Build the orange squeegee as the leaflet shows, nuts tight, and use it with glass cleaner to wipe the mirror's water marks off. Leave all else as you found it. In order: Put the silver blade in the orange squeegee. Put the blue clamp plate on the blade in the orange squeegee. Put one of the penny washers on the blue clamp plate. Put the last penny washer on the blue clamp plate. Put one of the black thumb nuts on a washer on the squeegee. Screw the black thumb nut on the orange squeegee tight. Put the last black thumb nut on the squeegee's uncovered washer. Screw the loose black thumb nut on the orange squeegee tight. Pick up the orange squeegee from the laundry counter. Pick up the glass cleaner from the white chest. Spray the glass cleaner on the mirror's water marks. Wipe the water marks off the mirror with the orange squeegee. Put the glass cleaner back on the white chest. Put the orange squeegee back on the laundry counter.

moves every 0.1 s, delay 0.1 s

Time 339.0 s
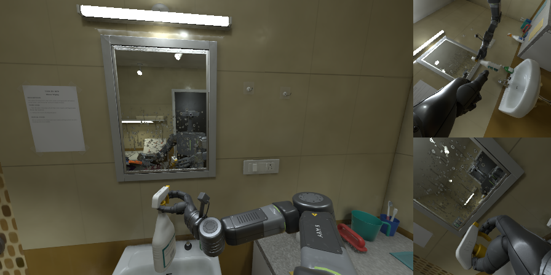C509 R460579367402501519519500598057t513510624i523581625m506583625r490543556l478542551e577569338 L391625269502567574442561446000t569407579i522454575m505460569r489460569l471450579e411627158 E452509

R479493493499493501500e486490510
R484494495499494500500e489491507
Re496495503
hold
hold
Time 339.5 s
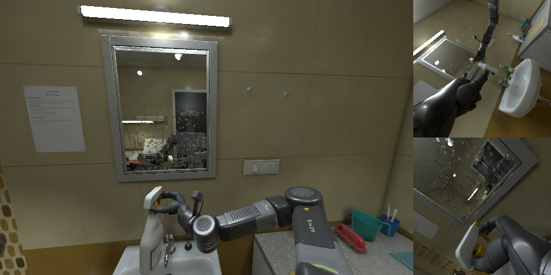C509 R454579365401501512512501599057t514510624i523581625m506583625r490543556l478542551e574566341 L391626269502567574442561446000t569407579i522454575m505460569r489460569l471450579e412627158 E452509

R502496498
B501501495
B502502487
B503503476
B504505467
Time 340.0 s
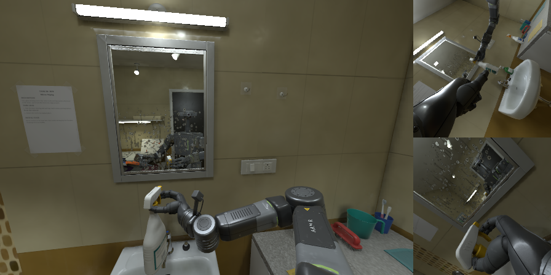C509 R454578365401501512512501599057t513510624i523581625m506583625r490543556l478542551e573566341 L391625269502567574442561446000t569407579i522454575m505460569r489460569l471450579e412627158 E452509

B505506457
B506508449
B508509441
B509510435
B509510429
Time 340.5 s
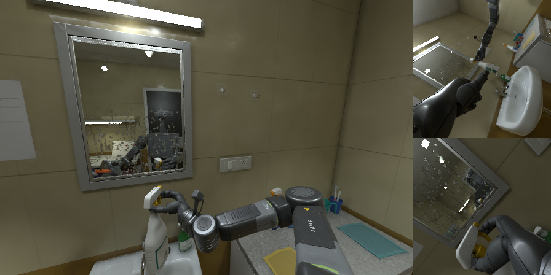C509 R454578365401501512512501599057t513510624i523581625m506583625r490543556l478542551e573566341 L391625269502567574442561446000t569407579i522454575m505460569r489460569l471450579e411627159 E452509

B510510423
B511511419
B511511418
B511512416
B511512417
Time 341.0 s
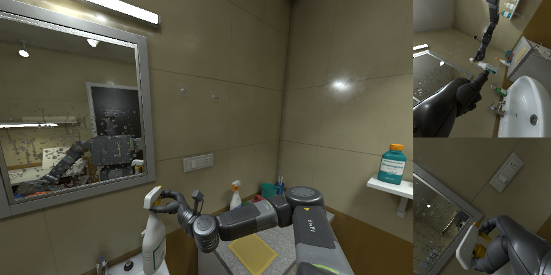C509 R454578365401501512512501599057t513510624i523581625m506583625r490543556l478542551e574566341 L391625269502567574442561446000t569407579i522454575m505460569r489460569l471450579e411627158 E452509

B511512417
B510511419
B510511423
B509510427
B509510433
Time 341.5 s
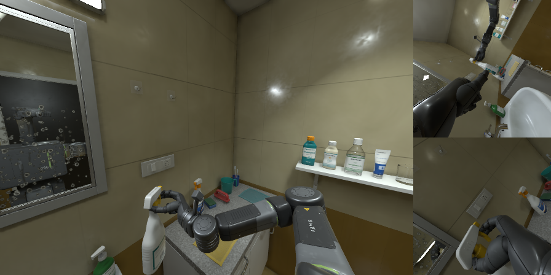C509 R454578365401501512512501599057t513510624i523581625m506583625r490543556l478542551e571566343 L391625269502567574442561446000t569407579i522454575m505460569r489460569l471450579e414627156 E452509

B508509440
B507508446
B505506455
B504505465
B504504474
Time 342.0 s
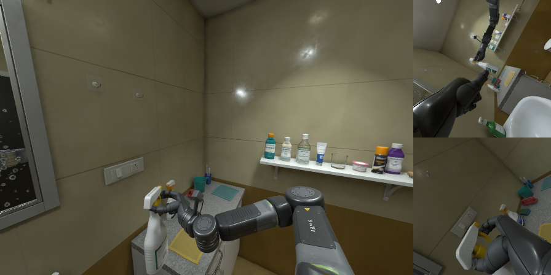C509 R454578365401501512512501599057t513510624i523581625m506583625r490543556l478542551e573566342 L391625269502567574442561446000t569407579i522454575m505460569r489460569l471450579e413627157 E452509

B502503484
B501501493
hold
hold
hold
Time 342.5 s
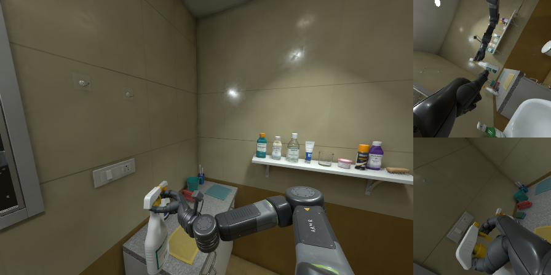C509 R454578365401501512512501599057t513510624i523581625m506583625r490543556l478542551e574566341 L391625269502567574442561446000t569407579i522454575m505460569r489460569l471450579e411627158 E452509

hold
hold
E507500
E527500
E558501
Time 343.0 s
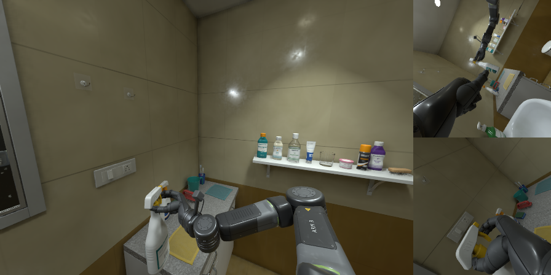C509 R458578367401501515515501599057t513510624i523581625m506583625r490543556l478542551e577566339 L393625272504567574441561448000t569407579i522454575m505460569r489460569l471450579e410627161 E453509

E592503
E621504
E641505
E649505
E646505
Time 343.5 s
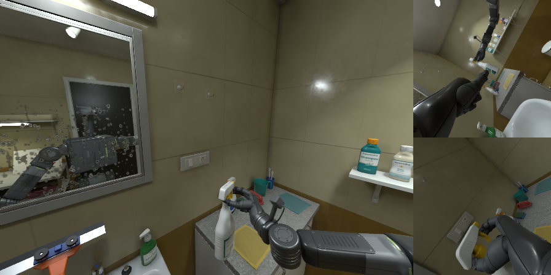C510 R534578368422501562562501578057t513510624i523581625m506583625r490543556l478542551e623566284 L430625319541567562423561484000t569407579i522454575m505460569r489460569l471450579e389627214 E483510

E630504
E602503
E566502
hold
hold
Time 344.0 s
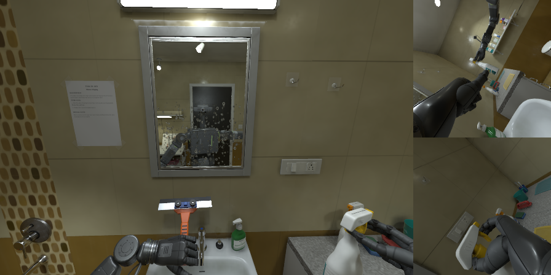C511 R608577324470501595595501530057t513510624i523581625m506583625r490543556l478542551e635566205 L495624342569567529427561530000t569407579i522454575m505460569r489460569l471450579e402626278 E517511

hold
hold
hold
hold
R492495500500498501500e499491503
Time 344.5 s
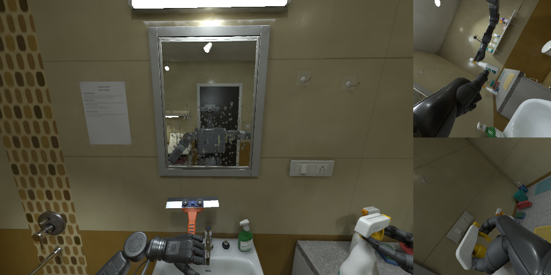C511 R610577322471501596596501529057t513510624i523581625m506583625r490543556l478542551e635566203 L496624342569567528428561532000t569407579i522454575m505460569r489460569l471450579e403626279 E518511

R486492501500496501500e500487504
R482489501500494500500e499486505
R476488502500492500500e499482508
R466483503501488501500e498474512
R458479504501485501500e497469514
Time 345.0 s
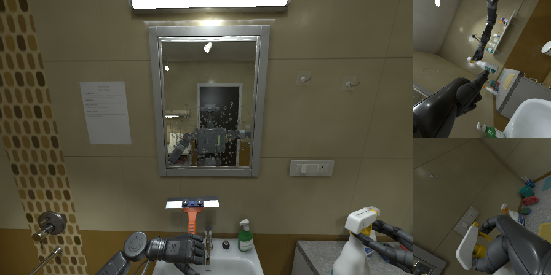C511 R599573323459500591591500541057t512510624i523581625m506583625r490543556l478542551e634556207 L496624342569567528428561532000t569407579i522454575m505460569r489460569l471450579e403626279 E518511

R456478505500485500500e496472516
R455477506500484500500e495473517
R455478505500484501500e493474519
R455478505500484501500e493474518
R455478505500484500500e492476519
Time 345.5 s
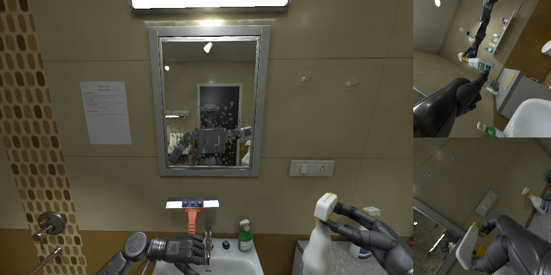C512 R577564326438500578578500562057t513510624i523581625m506583625r490543556l478542551e633545214 L497624342569567528428561532000t569407579i522454575m505460569r489460569l471450579e403626279 E518511

R456479505500484500500e491480520
R455478505500484501500
R454478506500484501500
R455478506500485500500
R455479506500485500500
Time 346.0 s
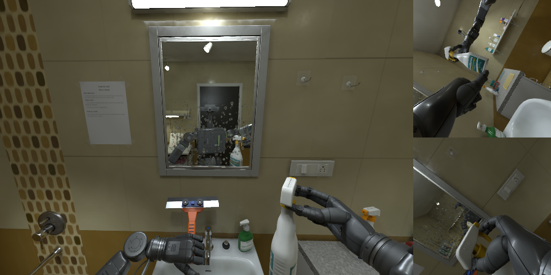C512 R553554329418500557557500582057t513510624i523581625m506583625r490543556l478542551e628535225 L497624342569567528428561532000t569407579i522454575m505460569r489460569l471450579e403626279 E518511

R456479505500484501500
R456479505500484501500e486489526
R456478505500485500500e483485526
R456478505500485500500e481484526
R457480505499485501500e482490526
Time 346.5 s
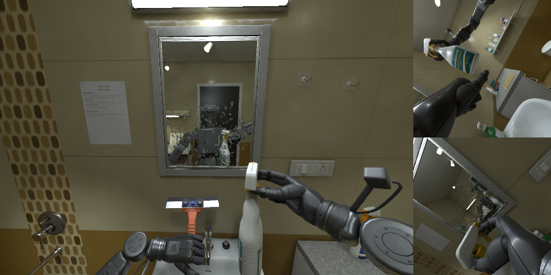C512 R530544331405500532532500595057t513510624i523581625m506583625r490543556l478542551e622529239 L497625342569567528428561532000t569407579i522454575m505460569r489460569l471450579e403626279 E518511

R463483504499487501500e484494524
R471485503500490500500
R483489501500494500500
R494494499
hold
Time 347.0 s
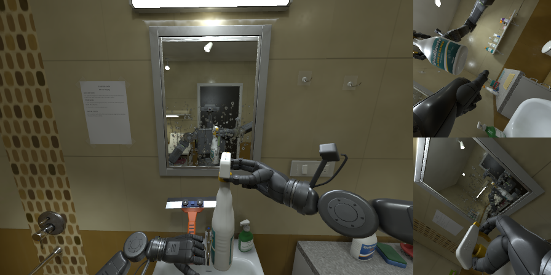C512 R514538333401500514514500599057t513510624i523581625m506583625r490543556l478542551e615527250 L497625341569567528428562532000t569407579i522454575m505460569r489460569l471450579e404626278 E518511

hold
hold
hold
hold
R502499498
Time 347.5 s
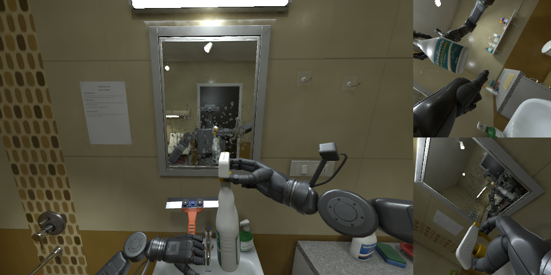C512 R514538333401500514514500599057t513510624i523581625m506583625r490543556l478542551e615527250 L497625341569567528428562532000t569407579i522454575m505460569r489460569l471450579e403626279 E518511

hold
hold
hold
R501497498498500500500t508514500i499494500m499492499
Rt509527496i499488499m499486497r500500501l501500501
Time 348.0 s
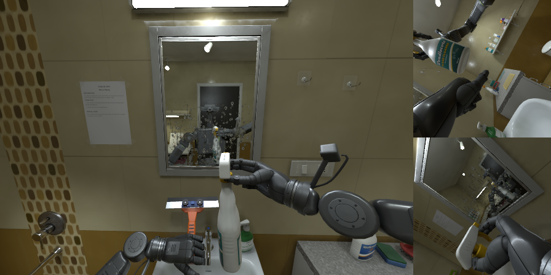C512 R515538333401500515515500599057t513510624i523581625m506583625r490543556l478542551e615527250 L497625341569567528428562532000t569407579i522454575m505460569r489460569l471450579e403626279 E518511

Rt510541490i499480497m499479495
R500498498500500500500t510543488i499479496m500478494l501500500
R501498498501500500500t509543487i499476495m501478494r500500499l500500499
Rt508542486i498474494m501479493
Rt509541487m500480494
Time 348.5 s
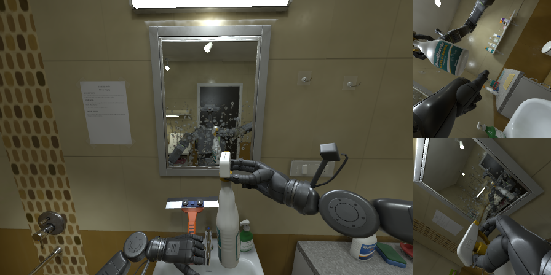C512 R515538333401500515515500599047t513516624i523579625m505577625r490543556l478542551e615527250 L497625341569567528428562532000t569407579i522454575m505460569r489460569l471450579e403626279 E518511

Rm500481494
hold
R500497498
R500497498
hold
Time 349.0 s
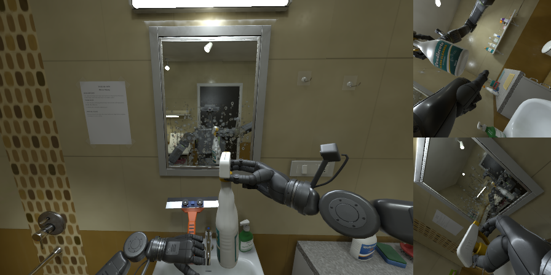C512 R515538333401500514514500599047t513515624i522579625m505576625r490543556l478541551e615527250 L497625341569567528428562532000t569407579i522454575m505460569r489460569l471450579e403626279 E518511

Rt509541487i499476495m500483495
hold
hold
R496497498500495500500t509534491i500481497m501486496
R491497499500491500500t509526495i500485498m501490498
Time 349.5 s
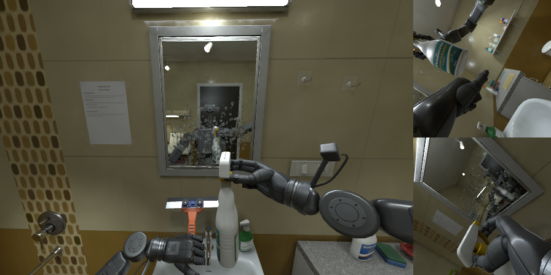C512 R514538333401500512512500599047t512515624i522579625m505576625r490543556l478541551e616529251 L497625341569567528428562532000t569407579i522454575m505460569r489460569l471450579e403626279 E518511

R491498501499489500500t509522496i500487498m501492498
R490498501499489500500t509519497i499489498m500493498
R490498501500489500500t509517498i499490499m500492498
R489497500500489501500t508517498m500492498
R490496500500489501500t508516498i500492499
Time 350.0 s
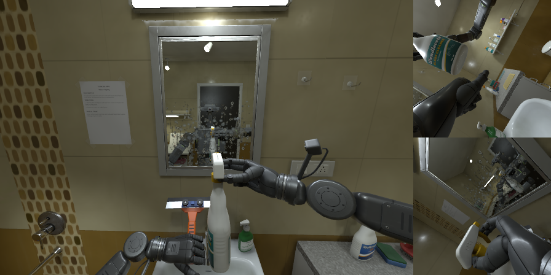C512 R509539333400501494494500600054t514511625i523579625m505580626r490543556l478541551e617546260 L497625341569567528428562532000t569407579i522454575m505460569r489460569l471450579e403626279 E518511

R490496499500489501500m500492498
R490496499500489500500t508516498i500493499
R490496499500489500500t508516499m500492499
R494496499500493501500
Rt507516499i499494500
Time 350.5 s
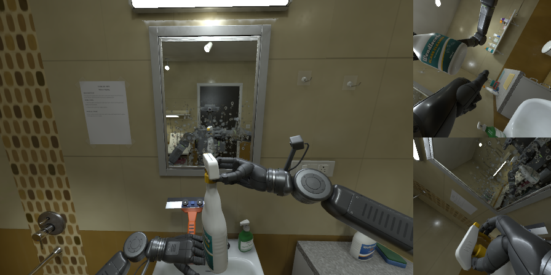C512 R503538333403500474474500597056t514509624i523579625m505581626r490543556l478541551e610565271 L497625341569567528428562532000t569407579i522454575m505460569r489460569l471450579e403626278 E518511

hold
Rt507515499
R501497497499500500500i500494499
R500497498
Rt509526496i500489498m500487497r500500501l501500501
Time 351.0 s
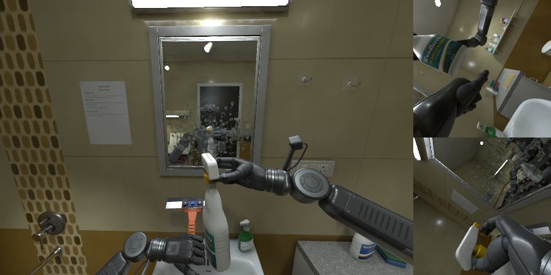C512 R503538333403500474474500597056t513509624i523579625m505581626r490543556l478541551e610565271 L497625341569567528428562532000t569407579i522454575m505460569r489460569l471450579e403626278 E518511

R500497498498500499500t509540491i499482497m500480495
Rt510549485i498478495m500476493
R502497498500500500500i498477495r499500500
Ri498475494r499501499l500500499
hold
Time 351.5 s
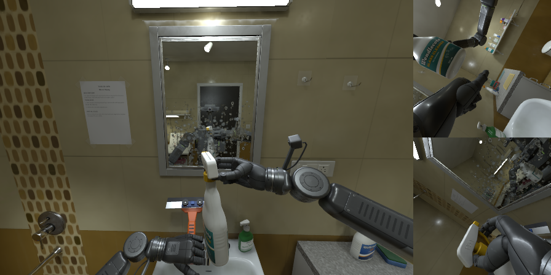C512 R504538333403500474474501597047t513515624i522579625m504576625r490543557l479541552e610564271 L497625341569567528428562532000t569407579i522454575m505460569r489460569l471450579e403626278 E518511

R500497497500500500500
hold
Rt510541487i499476495m501483495
Rt509539488i499477495
hold
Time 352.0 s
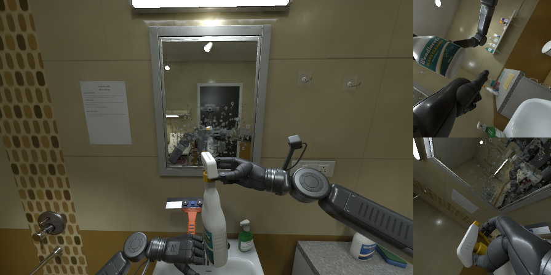C512 R503538333403500474474500597047t513515624i522579625m504576625r490543556l478542551e610565271 L497625341569567528428562532000t569407579i522454575m505460569r489460569l471450579e403626278 E518511

R503498499t509537489i499478495m501484495
Rm501485495
Rt509536490i499479496
Rt509535490
hold
